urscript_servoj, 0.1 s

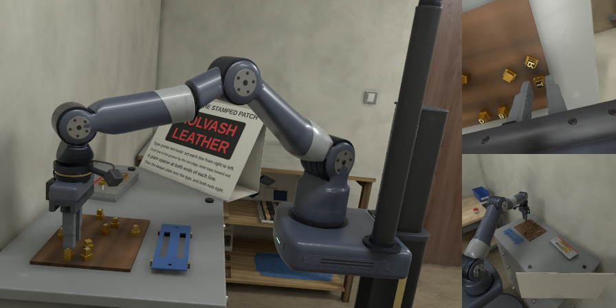R joints -30 64 37 0 78 -151, 628 319 1004, 0 0 -100, -1 100 0, 21. Torso joints 587. Base. Camera 377 1059 1379, -5 -97 -23, -99 2 11
servoj([-0.5183, 1.1207, 0.6448, -0.0009, 1.3636, -2.6336])
rq_move(206)
set_torso([0.587])
set_base([0.000, 0.000, 0.0000])

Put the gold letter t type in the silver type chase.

servoj([-0.5182, 1.1320, 0.6375, -0.0011, 1.3614, -2.6337])
rq_move(213)
set_base([0.000, 0.000, -0.0002])
